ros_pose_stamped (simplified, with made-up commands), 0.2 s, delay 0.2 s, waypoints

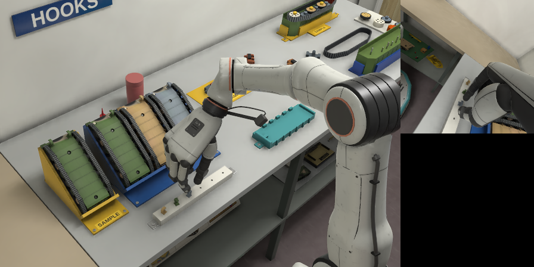R 489 -104 885, -1 0 -100, 26 97 0, 5, tips 21 48 177, 22 86 178, 9 62 105, -15 57 94, -31 55 84. Camera 83 585 1773, 37 -65 -67, -84 -54 6
pose: {position: {x: 0.4889, y: -0.1038, z: 0.8853}, orientation: {x: -0.130, y: -0.992, z: 0.000, w: 0.003}}
gripper: {position: 0.0052}
thumb: {thumb_x: 0.0209, thumb_y: 0.0475, thumb_z: 0.1767}
index: {index_x: 0.0224, index_y: 0.0859, index_z: 0.1783}
middle: {middle_x: 0.0093, middle_y: 0.0621, middle_z: 0.1050}
ring: {ring_x: -0.0145, ring_y: 0.0574, ring_z: 0.0938}
little: {little_x: -0.0307, little_y: 0.0554, little_z: 0.0845}

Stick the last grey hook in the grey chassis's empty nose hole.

pose: {position: {x: 0.4901, y: -0.0980, z: 0.8676}, orientation: {x: -0.131, y: -0.991, z: 0.001, w: 0.005}}
gripper: {position: 0.0046}
thumb: {thumb_x: 0.0210, thumb_y: 0.0478, thumb_z: 0.1767}
index: {index_x: 0.0217, index_y: 0.0860, index_z: 0.1777}
middle: {middle_x: 0.0092, middle_y: 0.0621, middle_z: 0.1050}
ring: {ring_x: -0.0146, ring_y: 0.0575, ring_z: 0.0940}
little: {little_x: -0.0303, little_y: 0.0554, little_z: 0.0844}
